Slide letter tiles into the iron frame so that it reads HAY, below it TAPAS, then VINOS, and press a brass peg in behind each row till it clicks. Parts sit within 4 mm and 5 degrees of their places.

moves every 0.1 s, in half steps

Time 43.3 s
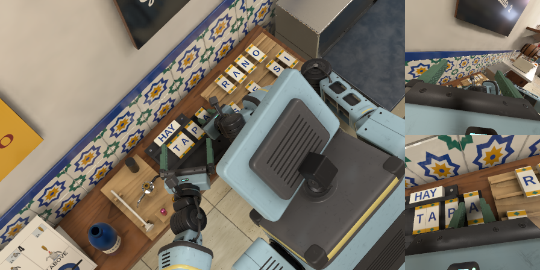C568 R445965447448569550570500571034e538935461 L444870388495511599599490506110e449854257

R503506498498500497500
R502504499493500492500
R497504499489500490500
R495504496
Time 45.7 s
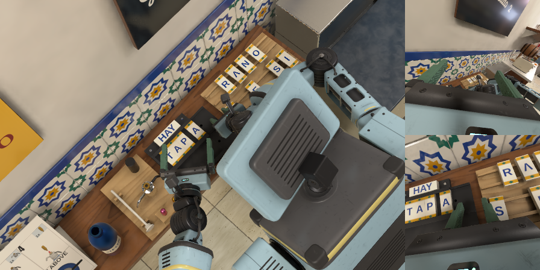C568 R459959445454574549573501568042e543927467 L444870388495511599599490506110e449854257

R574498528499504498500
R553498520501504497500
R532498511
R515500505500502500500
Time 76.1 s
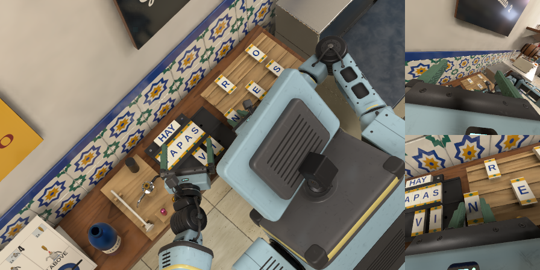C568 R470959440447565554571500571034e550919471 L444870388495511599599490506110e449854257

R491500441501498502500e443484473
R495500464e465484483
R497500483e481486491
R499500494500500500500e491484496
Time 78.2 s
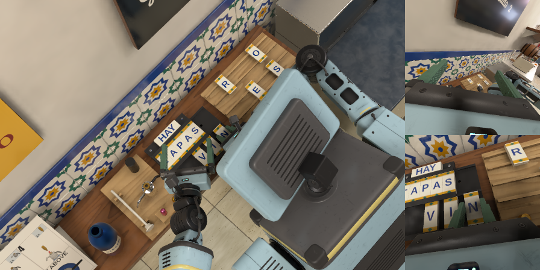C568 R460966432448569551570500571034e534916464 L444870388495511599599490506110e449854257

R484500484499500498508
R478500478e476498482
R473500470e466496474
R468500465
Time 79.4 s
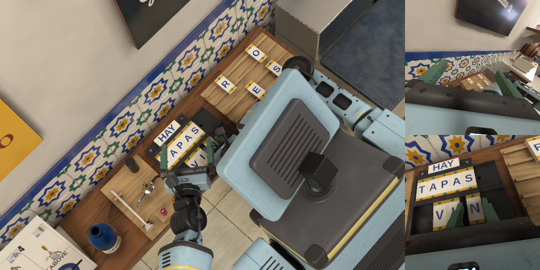C568 R450964422449569551570500571042e523917455 L444870388495511599599490506110e449854257

R516468532
R531474561
R540484581e570480556
R545494592e583482558
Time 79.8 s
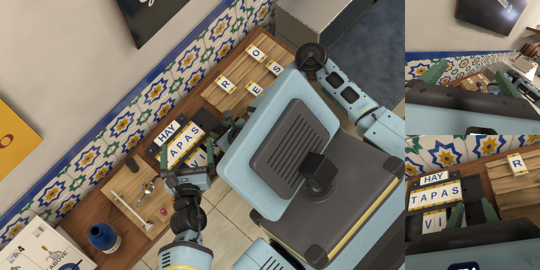C568 R457959436449569551570500571042e533913463 L444870388495511599599490506110e449854257

R544498595500502500500e587488553
R544500595e590492547
R544498595e593490540
R547498596e594490533
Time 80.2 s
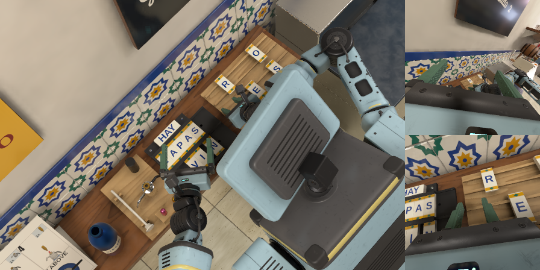C568 R467959456449569551571500571042e553910473 L444870388495511599599490506110e449854257

R547498596499500498500
R547498596
R544498595498502501500
R546500594e583494507
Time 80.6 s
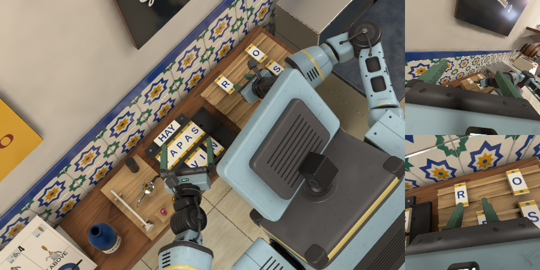C568 R478959477450570551571500570042e573909478 L444870388495511599599490506110e449854257

R546498594e578490503
R544498595e572490500
R544500590499500498500
R540496583
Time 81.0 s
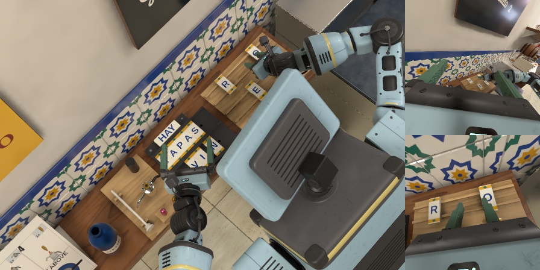C568 R488958496450570551571500570042e589908478 L444870388495511599599490506110e449854257

R529498562
R518500538500502500500
R508500518
hold
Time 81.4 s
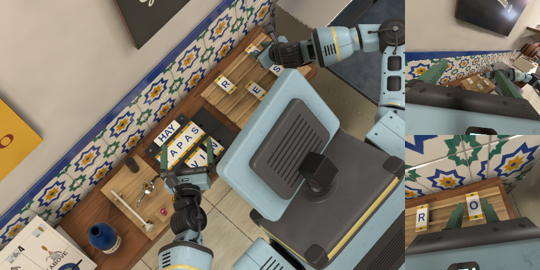C568 R492958504450570551572500570042e595908477 L444870388495511599599490506110e449854257

R500500500
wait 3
R493508504
R489516509500498500500
R489524509
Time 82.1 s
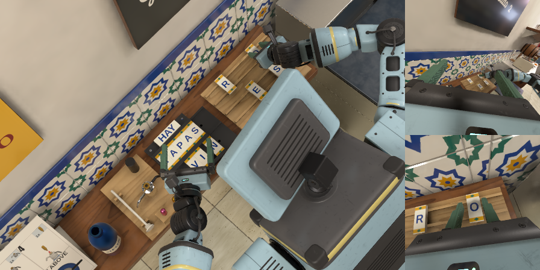C568 R490960505450570551571500570042e593908477 L444870388495511599599490506110e449854257

R494526506
R498522504
R499516503
R500508500
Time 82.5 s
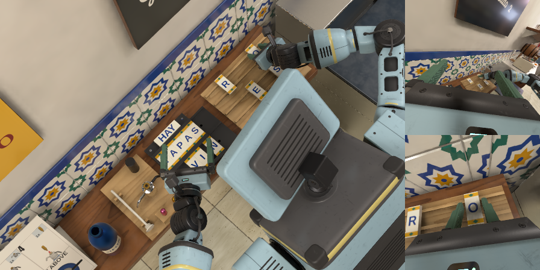C568 R490965506450570551571500570042e592910477 L444870388495511599599490506110e449854257

R499504498
hold
R500500500500498500482
hold
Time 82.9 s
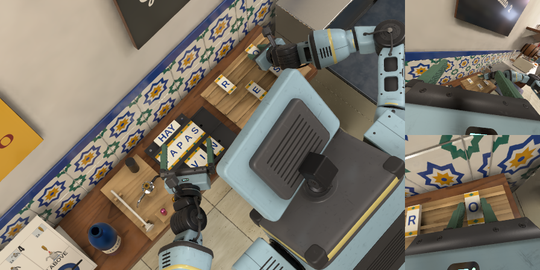C568 R489965506450570551571500571035e592911477 L444870388495511599599490506110e449854257

hold
hold
R500498500
R499484498e496486500
R498470492
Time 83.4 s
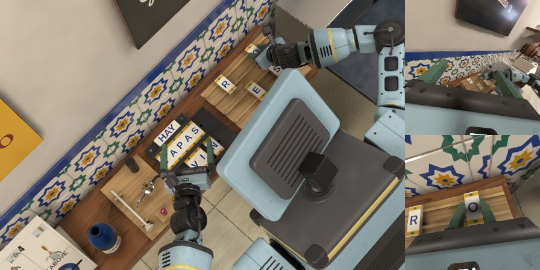C568 R489962505450570551571500571034e592910477 L444870388495511599599490506110e449854257

R490470459
R481480423
R472488401504500502500
R471496394e446502504
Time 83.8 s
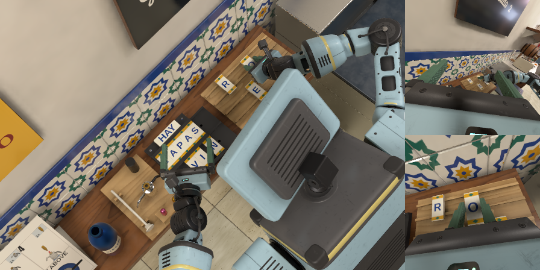C568 R484959488449569551571500571034e588909478 L444870388495511599599490506110e449854257

R472502393502500503500e438502501
R472500393504500502500e430504499
R471500392
R470502390501500502500
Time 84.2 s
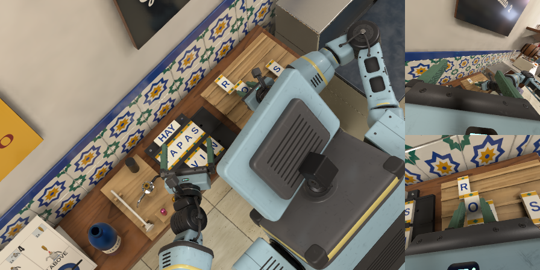C568 R478959465448567553571500571034e573910478 L444870388495511599599490506110e449854257

R470500393502500503500
R470500393504498502500e399512473
R472500396504498502500e399508466
R475500401e405510461
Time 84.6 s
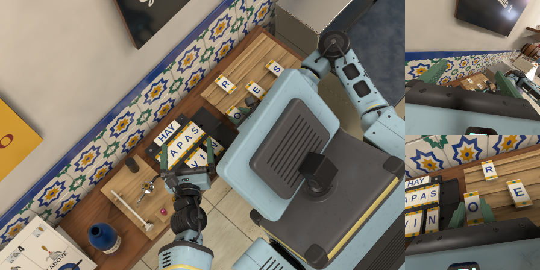C568 R471959442446565554570500571034e551913473 L444870388495511599599490506110e449854257

R480500426501500502500e430510467
R487500454e451492475
R495502480e474482487
R499500494e490482494
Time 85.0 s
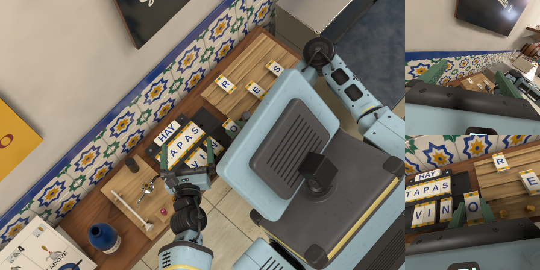C568 R469959433446564554570500571034e540912467 L444870388495511599599490506110e449854257

Re496486498
hold
hold
hold
hold
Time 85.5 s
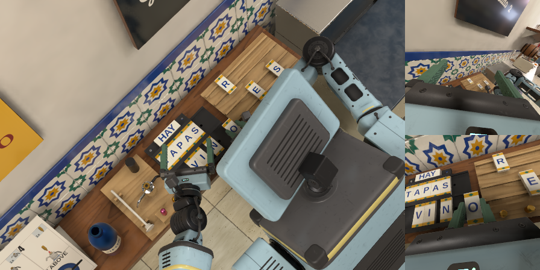C568 R468959433446564554570500571034e539910467 L444870388495511599599490506110e449854257

R489506497
R476512495501500502500
R464518493
R458522492
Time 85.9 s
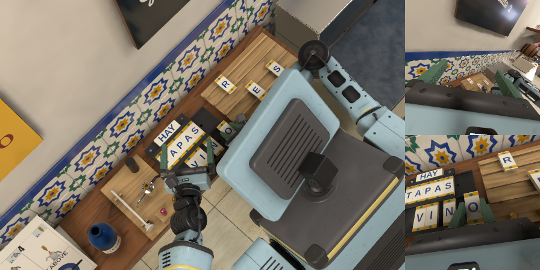C568 R463962432445564554570500571034e536912465 L444870388495511599599490506110e449854257

R473522493501498502500
R492518498
R502510499500500500500
R503506498498500497500
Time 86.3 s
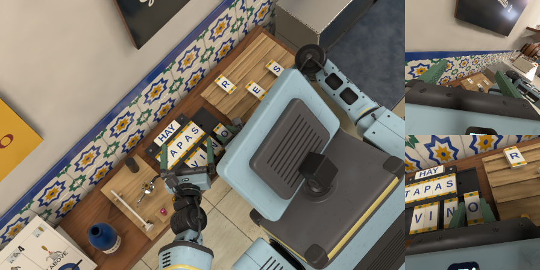C568 R461965432445564554570500571034e534915464 L444870388495511599599490506110e449854257

R502506499493500492500
R500506500489500490500
R495504496493500492500
R490502492499500498510
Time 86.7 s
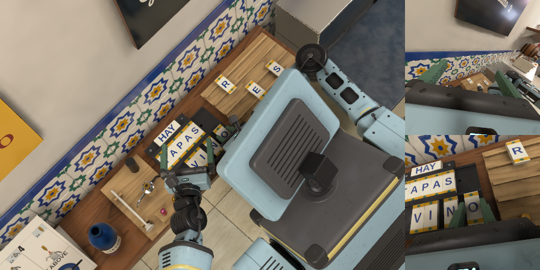C568 R460966431449569550570500572034e534915464 L444870388495511599599490506110e449854257

R484502484500500500508
R478500478
R471498471e466498474
R468500465e463498468
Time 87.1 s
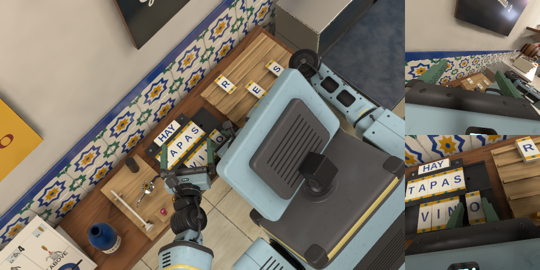C568 R455966426449569550570500571042e529915460 L444870388495511599599490506110e449854257

R469500467
R476500475
R487500486
hold
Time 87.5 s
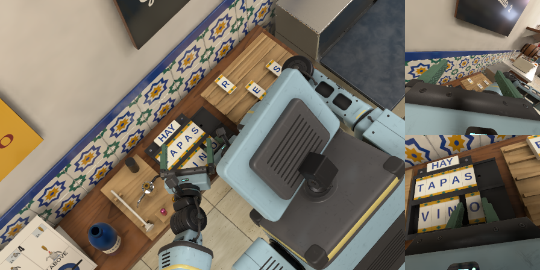C568 R450966422449569551570500571042e523916455 L444870388495511599599490506110e449854257

hold
hold
R501484502
R504468507
R526466533
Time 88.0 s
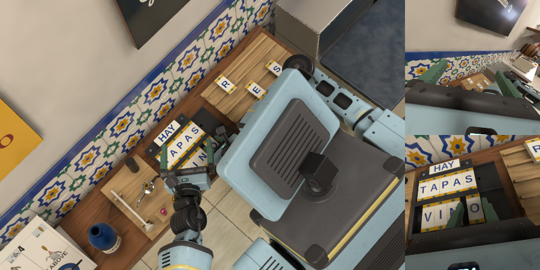C568 R451963422448569550570500571042e524914456 L444870388495511599599490506110e449854257

R551476560499500498500
R566486577e581480564
R572494583496502498500e594482561
R573498585e602488556
